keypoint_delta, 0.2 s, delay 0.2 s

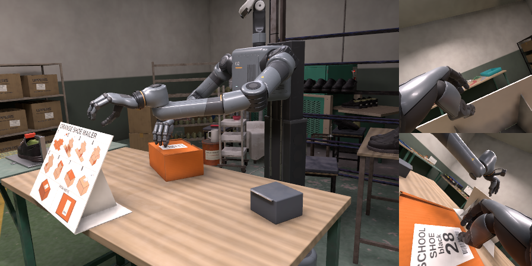R -166 323 1347, -12 88 -45, -21 -47 -86, 15, tips 17 32 123, 25 63 125, 6 64 125, -14 64 121. L -352 160 1067, -68 71 -16, 55 65 53, 39, tips 17 -19 123, 26 -75 125, 6 -74 125, -15 -75 121. Base. Camera 1239, -1 21 98, 100 4 0

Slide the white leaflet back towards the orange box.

R501465538502512524485487480t500486501i501512500m500511500r499511500 L471523493494494495506508507t500493499i500506500m500504500r500505500 B500500500
